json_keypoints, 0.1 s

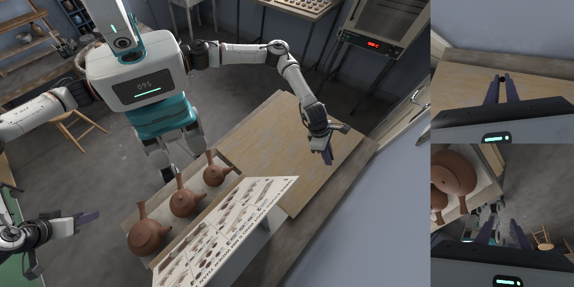R 450 -327 197, -41 13 -90, -30 -96 -1, 45. L 567 587 91, 41 31 -86, 61 -79 0, 16. Base. Camera 766 72 836, -53 13 -84, 37 93 -9
{"right": {"points": [498.7, -342.8, 305.6, 459.6, -296.1, 197.3, 440.3, -358.2, 197.0]}, "left": {"points": [518.6, 549.5, 193.9, 578.2, 572.9, 90.9, 556.3, 601.1, 90.8]}, "base": [0.0, 0.0, 0.000]}

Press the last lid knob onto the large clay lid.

{"right": {"points": [498.8, -342.8, 305.5, 459.7, -296.0, 197.2, 440.5, -358.1, 196.8]}, "left": {"points": [497.0, 510.8, 217.4, 553.6, 534.2, 113.8, 542.9, 551.2, 113.7]}, "base": [0.0, 0.1, 0.000]}
